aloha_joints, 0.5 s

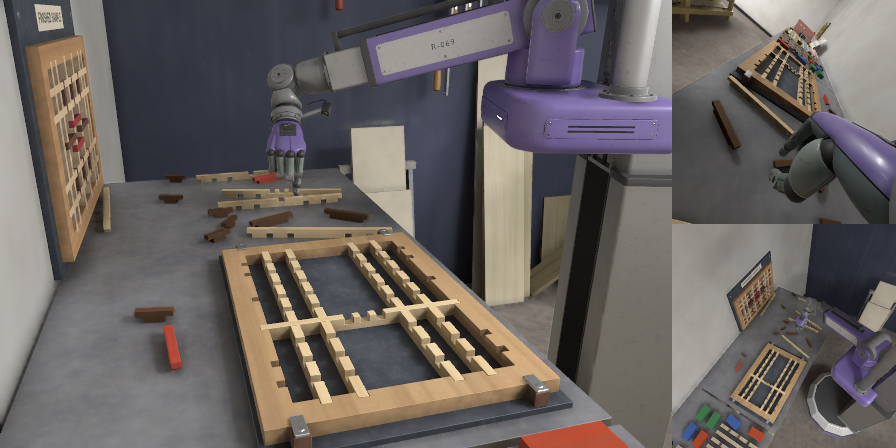R joints 8 75 62 37 -88 -111, 538 41 865, -1 3 -100, -12 99 3, 7, tips 15 29 122, 15 66 123, 7 36 87, -9 31 78, -18 32 70. Torso joints 700. Base. Camera 399 1187 1202, 5 -94 -34, -100 -5 0
[0.143, 1.313, 0.062, 0.649, -1.539, -1.934, 0.08, 0.015, 0.029, 0.122, 0.015, 0.066, 0.123, 0.007, 0.036, 0.087, -0.009, 0.031, 0.078, -0.018, 0.032, 0.070, 0.700, 0.000, 0.000, 0.000]

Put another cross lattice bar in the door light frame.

[0.327, 1.328, 0.115, 0.590, -1.617, -2.043, 0.07, 0.015, 0.029, 0.121, 0.015, 0.067, 0.123, 0.007, 0.036, 0.087, -0.009, 0.031, 0.078, -0.018, 0.032, 0.070, 0.700, 0.000, 0.000, 0.000]
